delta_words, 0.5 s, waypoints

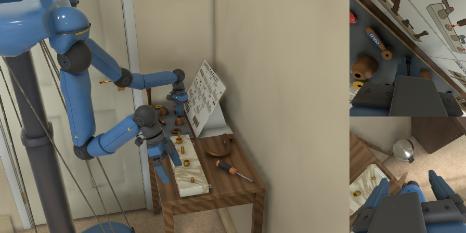R -53 790 1086, 35 93 -14, -38 0 -93, 94. L -24 975 1886, 0 100 0, 68 0 -74, 10. Base. Camera 1009, -3 47 88, 100 6 0

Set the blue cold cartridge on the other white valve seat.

R right 0 L right 10 up 34 near 19 cw 1 close 10 B500500500
